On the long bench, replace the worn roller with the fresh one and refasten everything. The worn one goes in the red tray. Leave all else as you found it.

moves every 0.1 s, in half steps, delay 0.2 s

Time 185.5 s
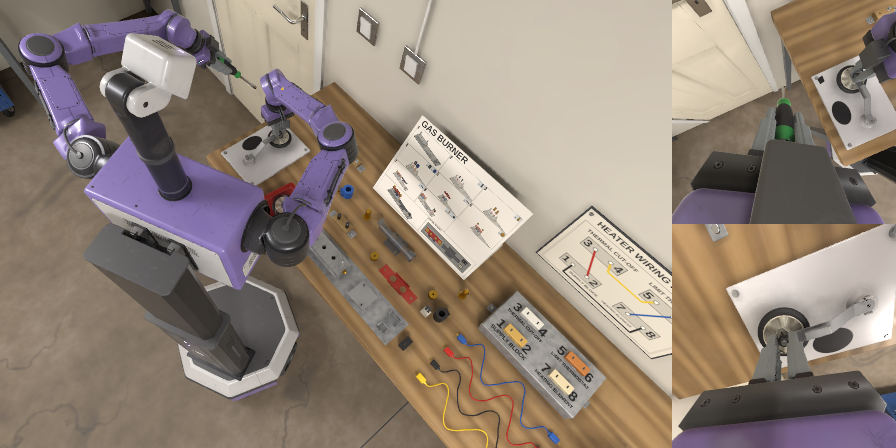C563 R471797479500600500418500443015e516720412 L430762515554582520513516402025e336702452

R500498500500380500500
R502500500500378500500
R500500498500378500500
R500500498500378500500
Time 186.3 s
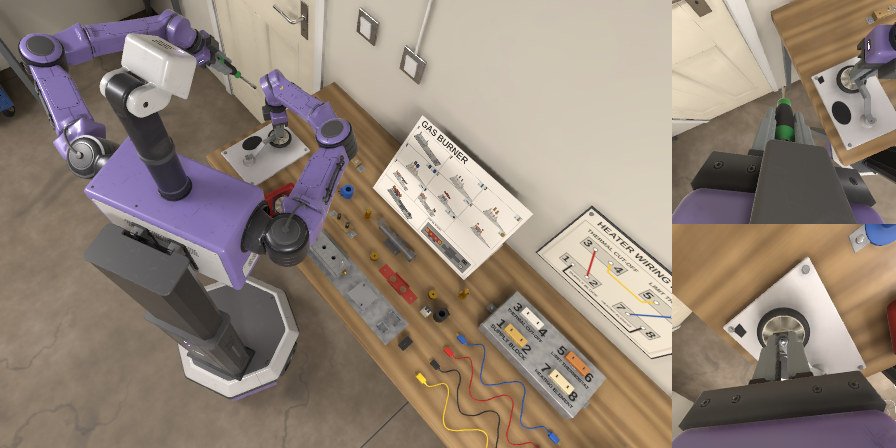C563 R471797479500600500544500410015e514717412 L430762515554582520513516402025e336702452

R500500500500376500500
R500500500500378500500
R500498500500378500500
R500498498500378500500
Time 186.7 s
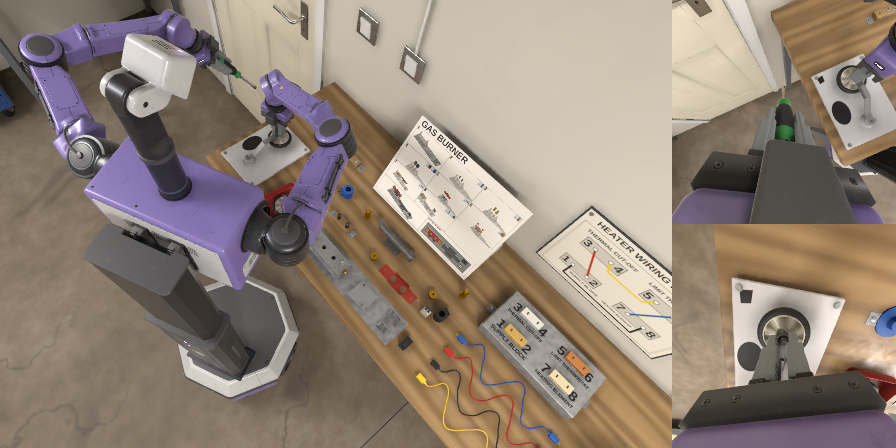C563 R471797479500600500595500470015e514716413 L430762515554582520513516402025e336702452

R500500498500376500500
R502500500500376500500
R502500500498378500500
R500500500498378500500
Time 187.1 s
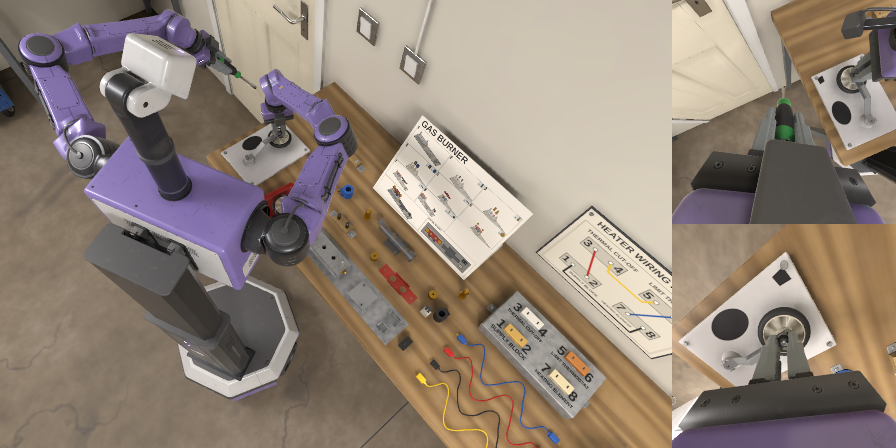C563 R471797479501600500588499548015e514715413 L430762515554582520513516402025e336702452

R500500498498378500500
R500500500500376500500
R500498500500378500500
R500498500500378500500
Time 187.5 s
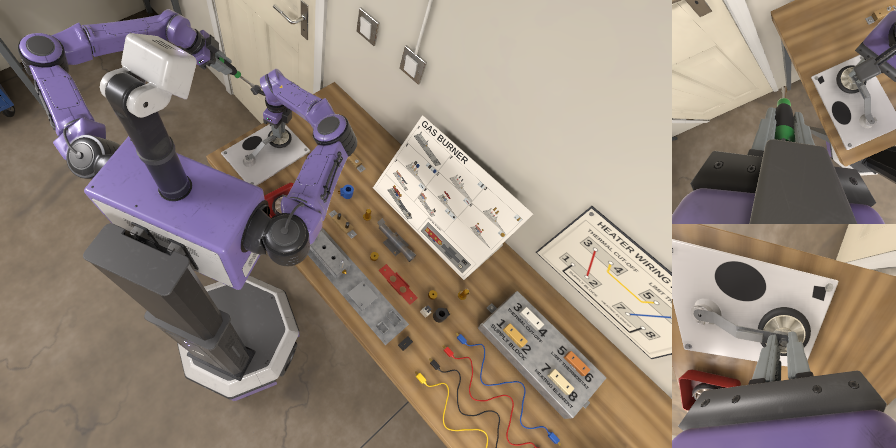C563 R471797479500600500526500596015e513714413 L430762515554582520513516402025e336702452

R500498500500378500500
R500500500500376502500
R500500498500376500500
R502500498500402500500
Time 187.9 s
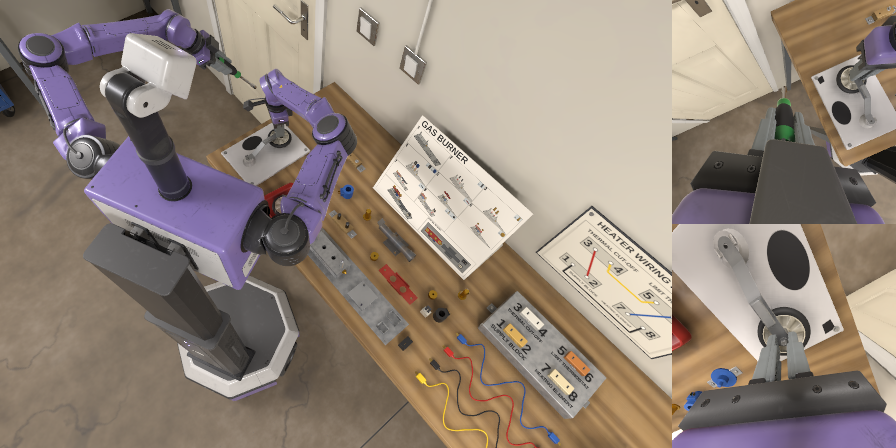C563 R471797479500600500440500580015e513714413 L430762515554582520513516402025e336702452

R500500500500444500500
R500500500
hold
hold
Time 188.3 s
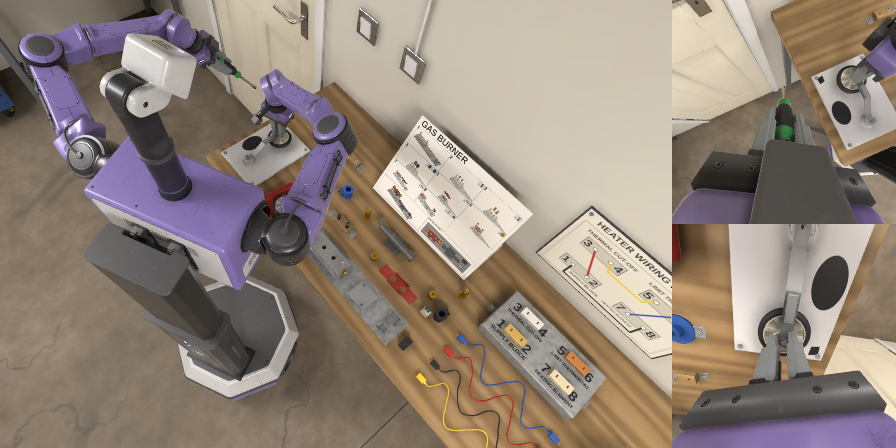C563 R471797479500600501411500546015e513713413 L430762515554582520513516402025e336702452

R502500500500502500492
hold
hold
R500500498500500500497
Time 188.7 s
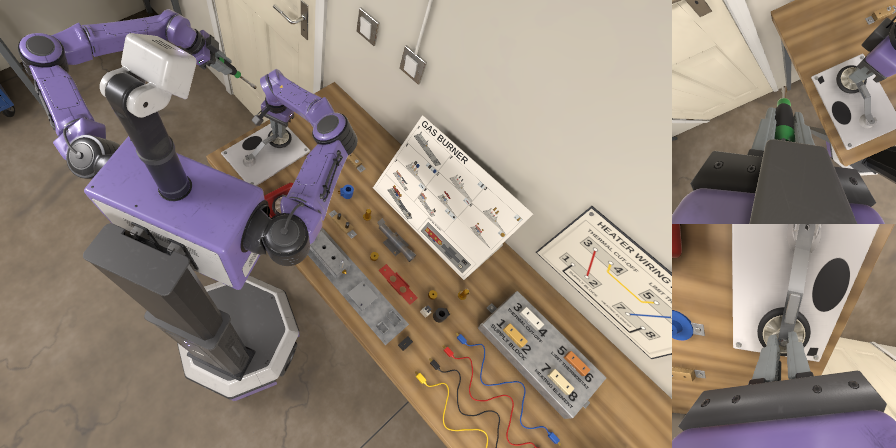C563 R471797479500600500412500547007e513713413 L429762515554582520513516402025e336702452

R500500498500524500500
R500500498500566500500
R500500498500604500500
R500500498500620500500
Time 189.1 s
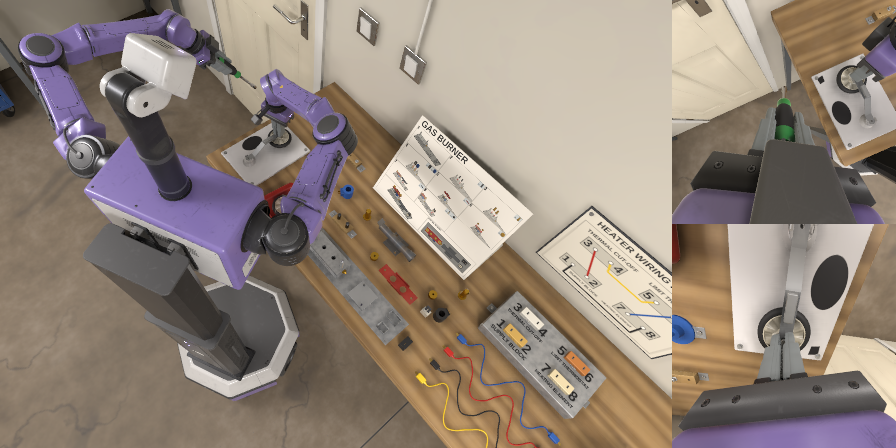C563 R471797479500600501427500568007e513714413 L430762515554582520513516402025e336702452

R500500498500624500500
R500500500500624500500
R500500500500624500500e496496501
R500500500500624500500
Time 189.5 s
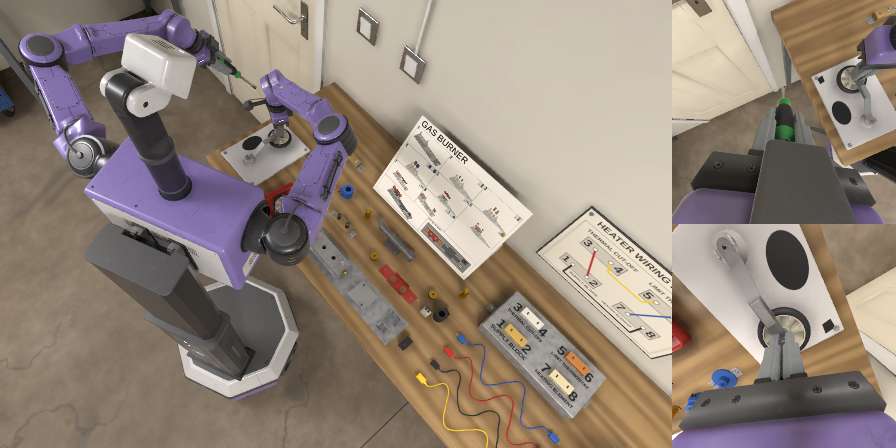C563 R471797479500600500488500599007e514714413 L430762515554582520513516402025e336702452

R500500500500624500500
R500500500500624500500
R500500500500624500500
R500500500500624500500
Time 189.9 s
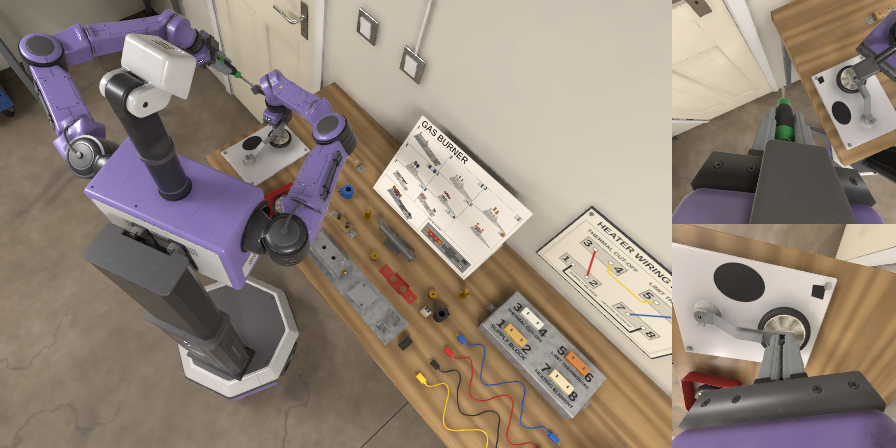C563 R471797479500600500564500577007e513714413 L430762515554582520513516402025e336702452

R500500500500624500500
R500500500502624500500
R500500500502624500500
R500500500500624500500
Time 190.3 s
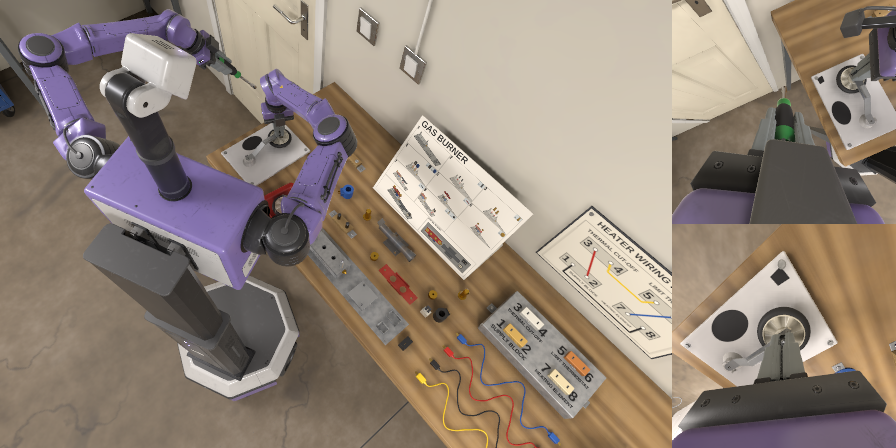C563 R471797479500600500600500506007e514715413 L429762515554582520513516402025e336702452

R500500500500624500500
R500500500500624500500
R500500500500624500500
R500500500500624500500
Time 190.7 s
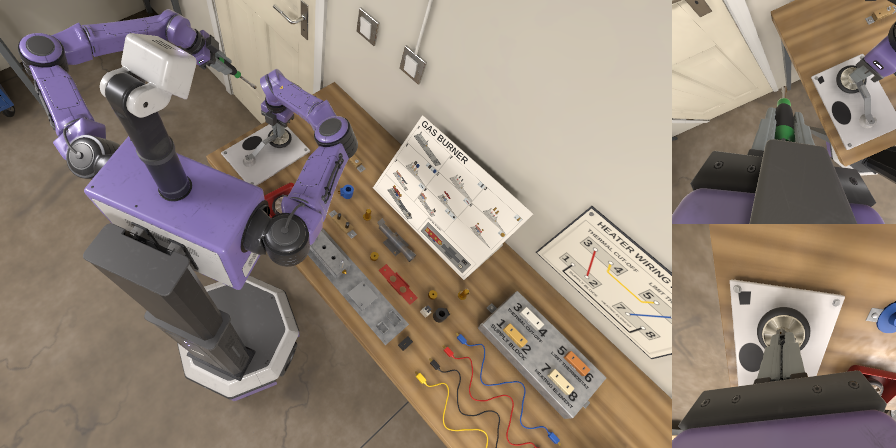C563 R471797479500600500573500432007e514716412 L430762515554582520513516402025e336702452

R500500500500622500500
R502500500500622500500
R502500500500624500500
R502500500500624500500
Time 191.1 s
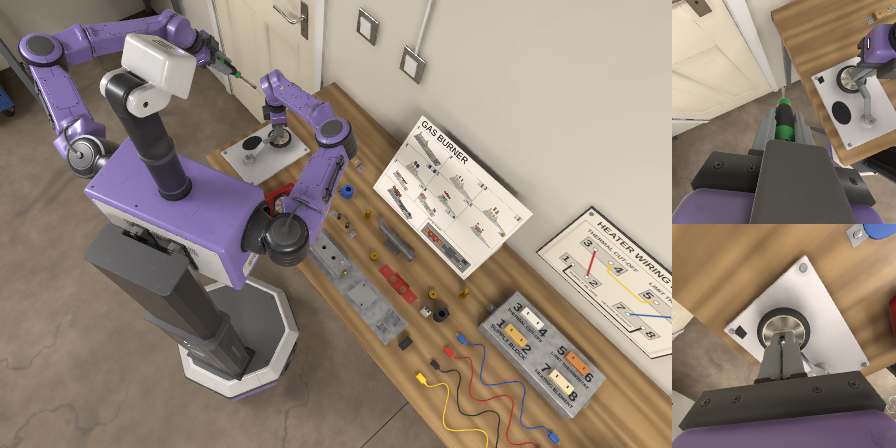C563 R471797479500600500491500400007e515718412 L429762515554582520513516402025e336702452

R502500500500600500500
R502500500500556500500
R500500500500520500500
hold
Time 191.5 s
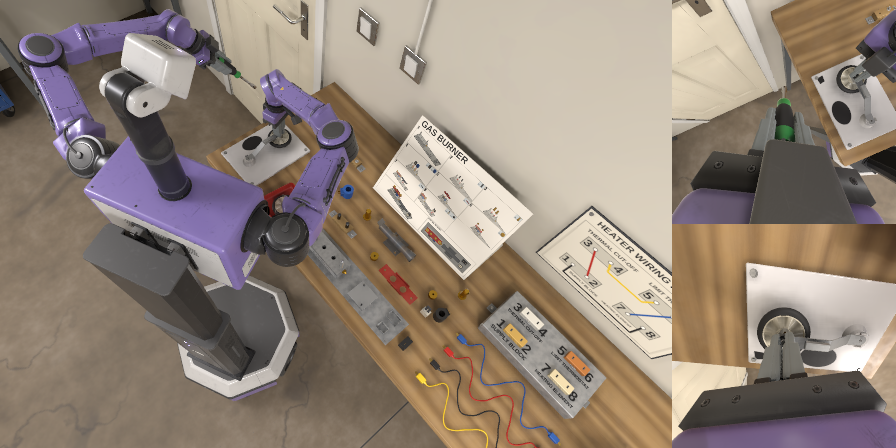C563 R471797479500600500440500420007e515719412 L429762515554582520513516402025e336702452

hold
R502500500500500500508
hold
hold
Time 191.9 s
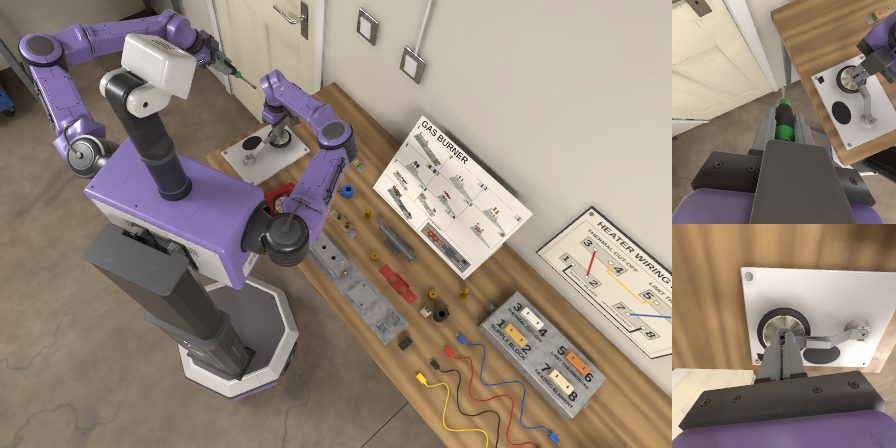C563 R471797479500600500440500420012e515719412 L430762515554582520513516402025e336702452

hold
R498498498
R498492498
R500482498500496500500
R508466497500480500500
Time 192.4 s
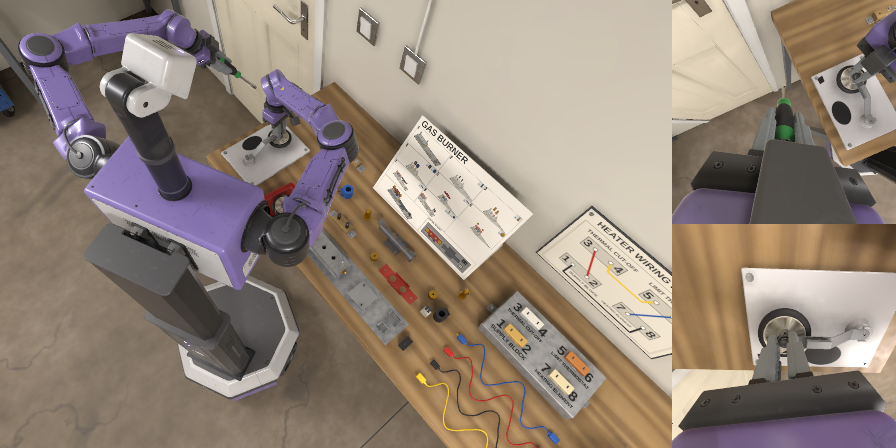C563 R471797479500600500439500420015e515719412 L430762515554582520513516402025e336702452

R519456495500460500503
R555462487500434500500
R592478478500414500500
R617492472500404500500
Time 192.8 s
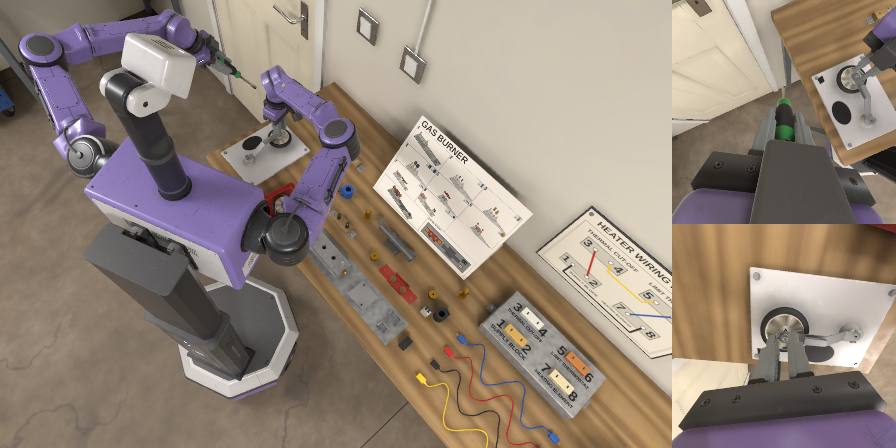C563 R475790478500600500460500408018e519714410 L429762515554582520513516402025e336702452

R625498469500402500500
R624500467500402498500
R623498469500400498500
R621498470498400498500
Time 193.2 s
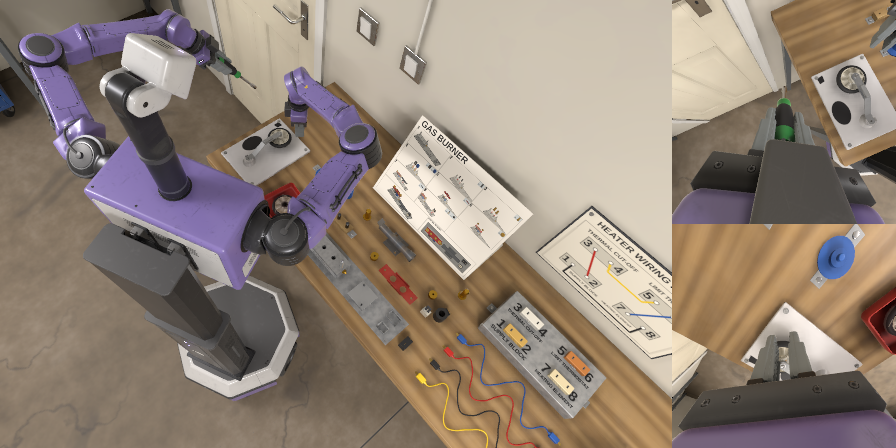C563 R497789473500600501522501402018e534711400 L430762515554582520513516402025e336702452

R621500470498400500500
R621500471500402500500
R619504472500402500500
R605514474500404498500
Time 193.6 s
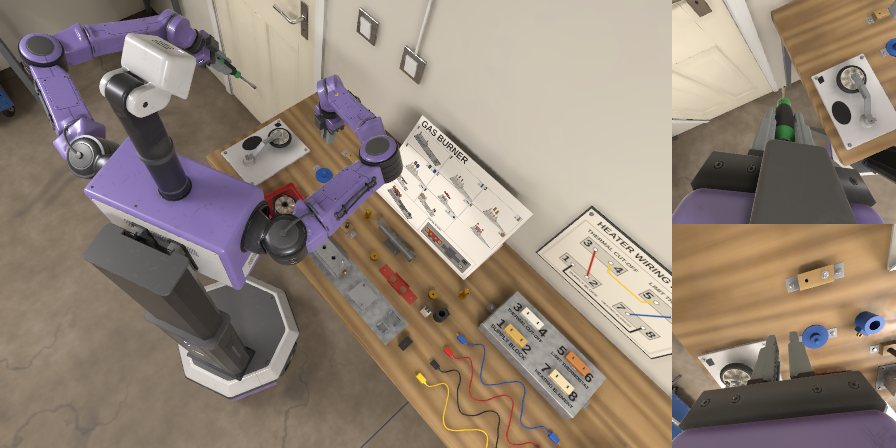C563 R517789468500600500571500430018e544709390 L429762515554582520513516402025e336702452

R583532478500406498500
R553552487500412498500
R525562494500420500500
R508564499500432500500
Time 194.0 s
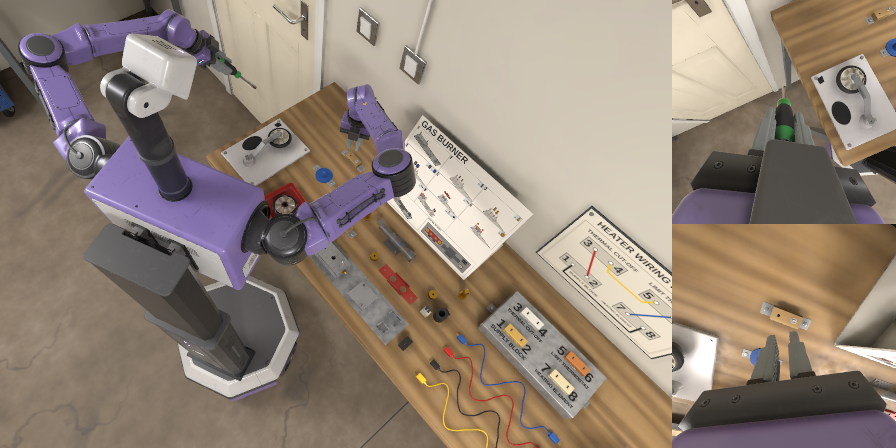C563 R537795463500600500600500492018e548711385 L430762515554582520513516402025e336702452

R500556500500444500500
R498536500500466500500
hold
hold
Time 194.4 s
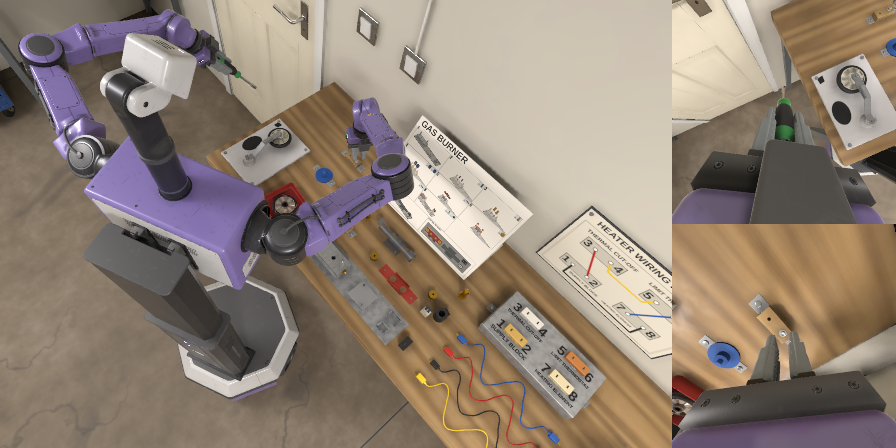C563 R538805463500600500596500529018e547716387 L430762515554582520513516402025e336702452

hold
hold
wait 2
R500506498
R500514498
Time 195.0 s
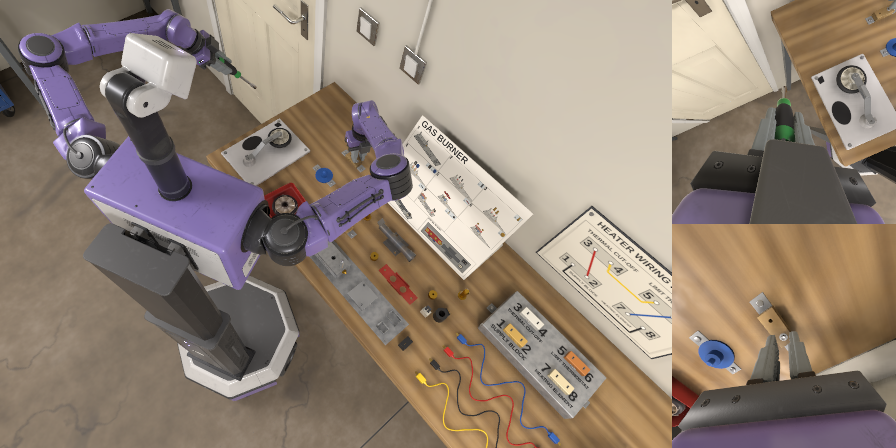C563 R538805463500600500595500530018e547716387 L430762515554582520513516402025e336702452

R500520498
R500518500
R500512498500498500500
hold
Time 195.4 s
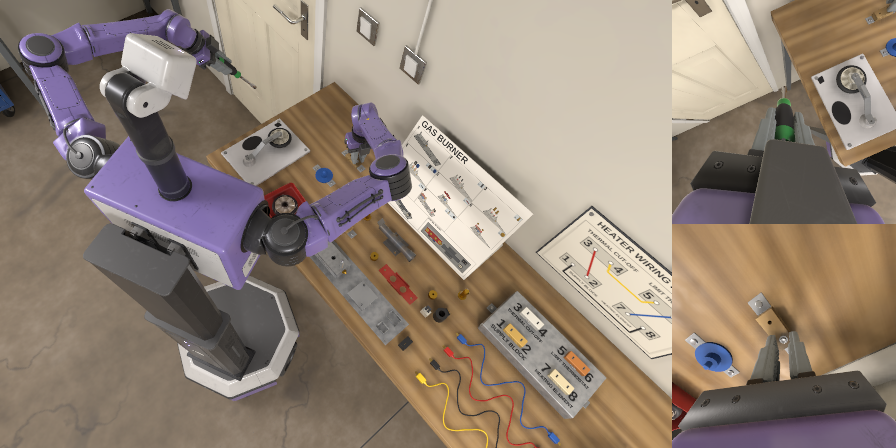C563 R538809462500600500596500530018e547717387 L430762515554582520513516402025e336702452

hold
hold
R500500500500500500488
hold
hold
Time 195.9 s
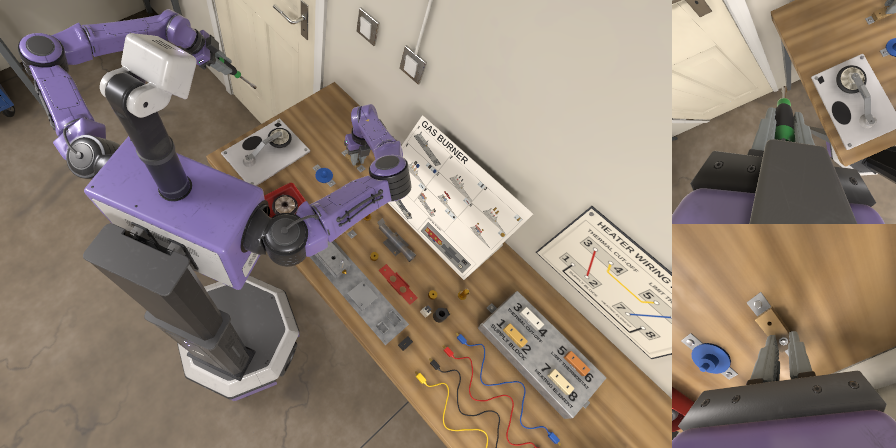C563 R538809462500600500595500530009e547718387 L430762515554582520513516402025e336702452

hold
hold
R500500500500500500497
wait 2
R500488500
R500476500500496500500
R500460500500478500500
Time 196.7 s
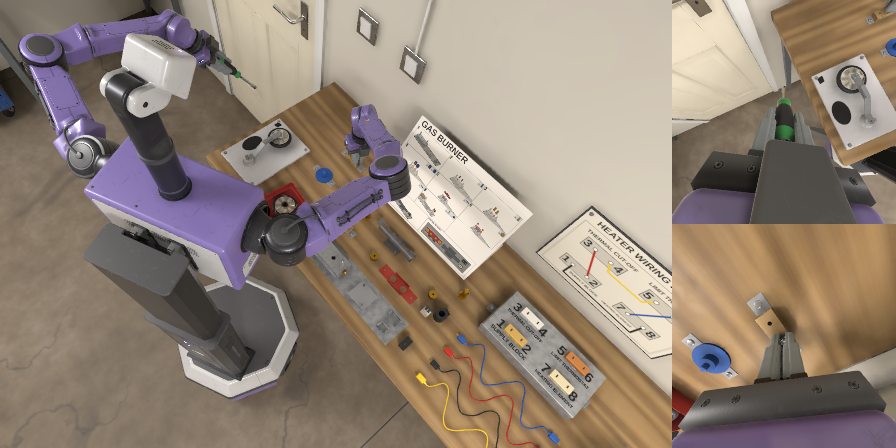C563 R538809462500600500595500530007e547718387 L430762515554582520513516402025e336702452

R496446501500456500500
R473434498500432500500
R447434497500418500500
R416454494500410500500
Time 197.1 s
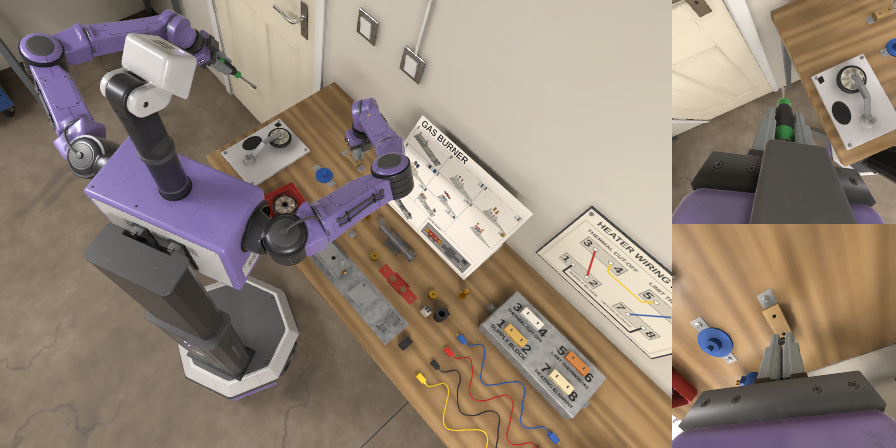C563 R536799462500600500585500553007e547712386 L430762515554582520513516402025e336702452

R393480494500408500500
R381496494500408500500
R381500494500408500500
R381500494498408500500
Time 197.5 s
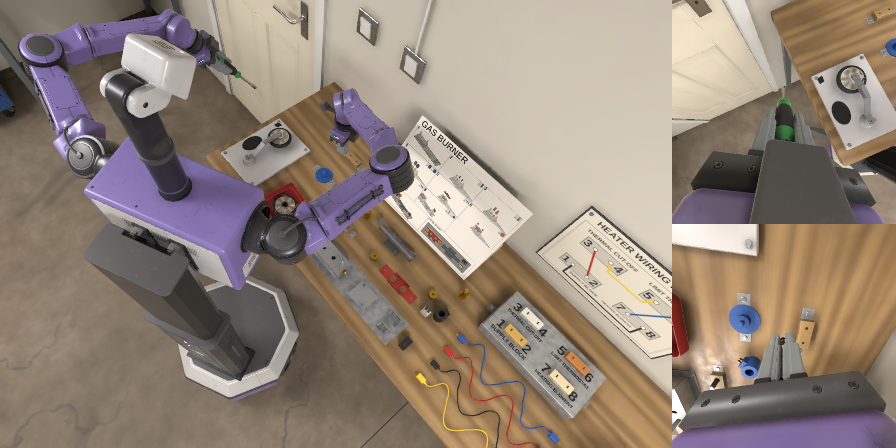C563 R518793462500600501540499592007e545707388 L430762515554582520513516402025e336702452

R381500492498408500500
R381500492500408500500
R381500494500408502500
R381500494500408502500
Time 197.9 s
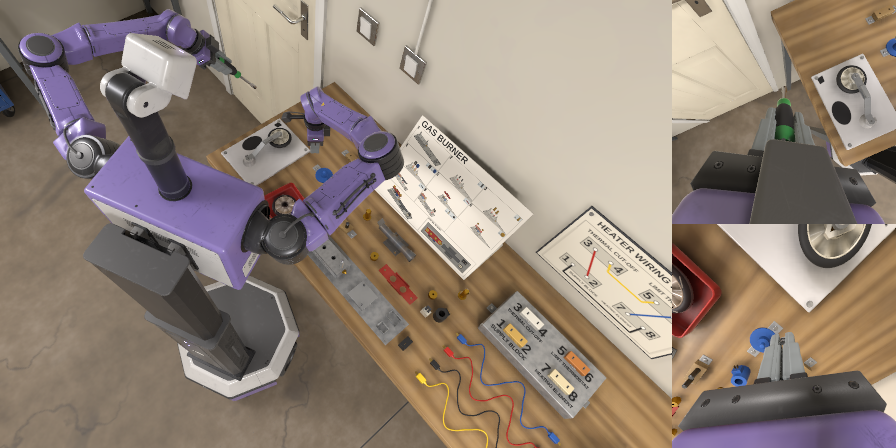C563 R495793460501600500480500598007e537705396 L430762515554582520513516402025e336702452

R381500494500410500500
R381500492500410500500
R381500492500408500500
R381500494498408500500
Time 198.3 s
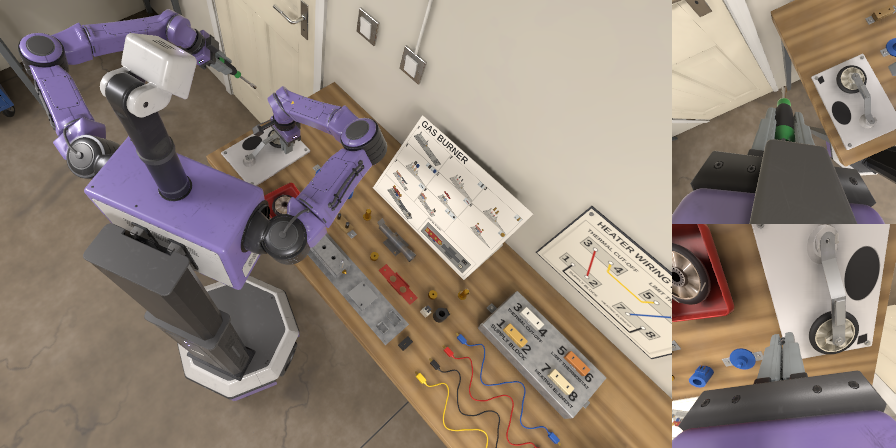C563 R473794459501600500428500569007e526705405 L430762515554582520513516402025e336702452

R385504493500408500500
R404516494500408500500
R426528496500410502500
R459540499500420502500
